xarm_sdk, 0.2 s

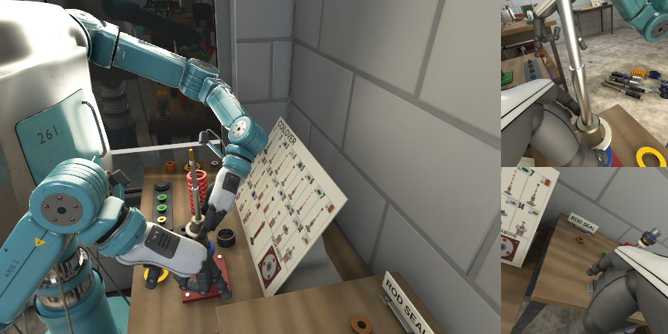R 439 -220 920, 0 14 -99, 100 -4 0, 72, tips 15 -12 123, 16 105 124, 6 44 74. L 401 -19 863, -52 -12 -85, -22 97 0, 34, tips 15 -13 124, 15 -79 125, 7 -45 63. Base. Camera 573 -535 1329, -10 85 -51, 99 12 0
right.set_servo_cartesian([439.1, -220.2, 920.2, -179.9, -7.9, 87.4])
right.set_gripper_position(638)
right.move_thumb(15.1, -12.3, 123.0)
right.move_index(15.6, 105.5, 123.8)
right.move_middle(6.1, 44.0, 74.0)
left.set_servo_cartesian([401.2, -19.1, 863.3, -179.7, -32.0, -167.1])
left.set_gripper_position(299)
left.move_thumb(14.8, -13.3, 124.2)
left.move_index(14.8, -78.9, 125.2)
left.move_middle(6.7, -45.2, 62.5)
base.move(0.0, 0.0, 0.0)

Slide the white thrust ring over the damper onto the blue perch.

right.set_servo_cartesian([439.1, -220.3, 920.1, -179.9, -7.9, 87.4])
right.set_gripper_position(634)
right.move_thumb(15.0, -12.0, 123.1)
right.move_index(15.8, 105.6, 124.2)
right.move_middle(6.1, 44.0, 73.8)
left.set_servo_cartesian([401.3, -19.1, 832.3, -179.8, -31.9, -167.1])
left.set_gripper_position(163)
left.move_thumb(16.2, -26.6, 123.0)
left.move_index(16.1, -65.0, 123.3)
left.move_middle(6.7, -45.3, 62.4)
base.move(-0.1, 0.0, 0.0)
